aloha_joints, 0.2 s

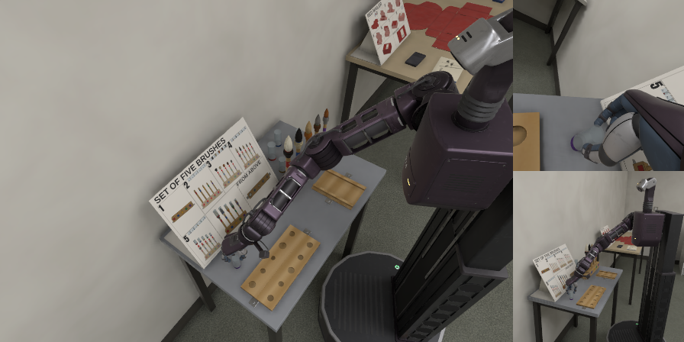R joints 56 -5 -88 50 27 -48 58, 560 128 49, 0 0 -100, 95 30 0, 16, tips 13 20 104, 13 59 105, 6 36 62, -8 34 56, -18 33 49. Torso joints 741. Base. Camera 347 572 1058, 16 -61 -77, -98 -17 -7
[0.969, -0.080, -1.528, 0.874, 0.472, -0.835, 1.016, 0.19, 0.013, 0.020, 0.104, 0.013, 0.059, 0.105, 0.006, 0.036, 0.062, -0.008, 0.034, 0.056, -0.018, 0.033, 0.049, 0.741, 0.000, 0.000, 0.000]

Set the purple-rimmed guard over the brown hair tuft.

[0.968, -0.082, -1.528, 0.869, 0.472, -0.833, 1.016, 0.13, 0.013, 0.024, 0.104, 0.013, 0.054, 0.105, 0.005, 0.036, 0.062, -0.009, 0.034, 0.055, -0.018, 0.033, 0.049, 0.741, 0.000, 0.000, 0.000]
